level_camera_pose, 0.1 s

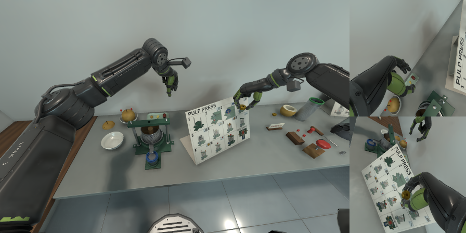R 314 331 426, 2 100 3, -87 1 49, 22, tips 14 26 124, 24 62 125, 6 63 125, -10 43 56, -22 42 51. L -14 301 507, 0 100 0, -32 0 -95, 42, tips 15 -18 124, 23 -75 126, 6 -75 125, -10 -41 66, -21 -39 60. Base. Camera 625, 0 68 73, 100 0 0
R579583357502600503413501549022t500500500i500500500m500500500r500500500l500500500 L496575377500600500468500405042t500500500i500500500m500500500r500500500l500500500 B500500500

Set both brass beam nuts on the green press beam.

R579583357502600503413500549008t500514496i499495499m500492496l501499500 L497575377500600500468500405042r500500499 B502483500
